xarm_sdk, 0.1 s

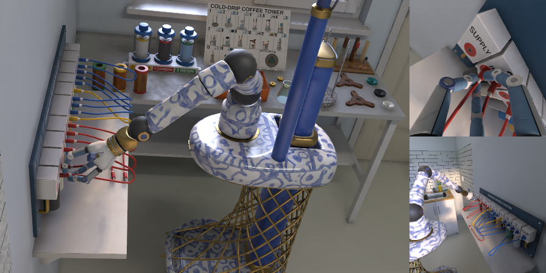R 612 322 188, 77 10 -64, 32 -92 24, 9, tips 0 -9 145, 18 10 145, -8 1 146. Base. Camera 508 1519 1253, -17 -79 -59, -98 11 14
arm.set_servo_cartesian([612.0, 321.6, 188.4, 159.5, -47.2, 34.4])
arm.set_gripper_position(51)
arm.move_thumb(0.0, -8.9, 145.1)
arm.move_index(17.6, 10.1, 144.8)
arm.move_middle(-7.5, 0.8, 145.8)
base.move(0.0, 0.0, 0.0)

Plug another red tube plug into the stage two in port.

arm.set_servo_cartesian([609.7, 321.6, 186.9, 160.5, -46.2, 34.0])
arm.set_gripper_position(0)
arm.move_thumb(0.0, 2.6, 138.1)
arm.move_index(-0.4, -0.4, 135.4)
arm.move_middle(9.5, -5.7, 133.3)
base.move(0.3, 0.0, 0.0)
